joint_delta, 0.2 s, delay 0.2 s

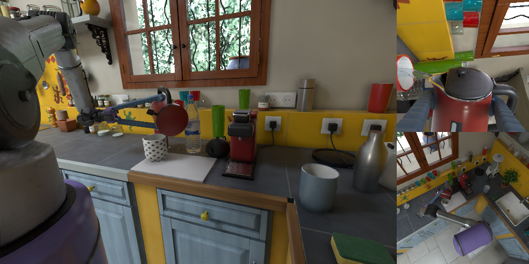R joints -42 65 86 111 -102 -105, 743 140 235, 32 -95 1, -19 -6 98, 131. Torso joints 263. Camera -69 -372 404, 89 35 -29, 36 -93 -5

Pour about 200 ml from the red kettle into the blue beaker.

R502412564529565610491
